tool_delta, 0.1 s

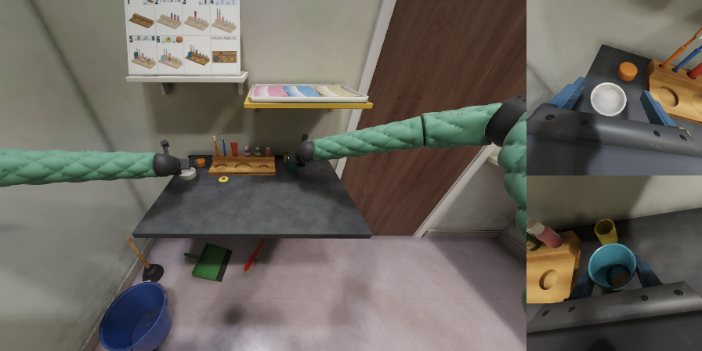R 162 459 788, -10 64 76, 99 0 13, 64. L -375 432 713, -8 50 86, 100 0 9, 99. Base. Head 0 34. Camera 514, 0 57 82, 100 0 0

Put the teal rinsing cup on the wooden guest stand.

R501500499500500500491 L500500500 B500500500
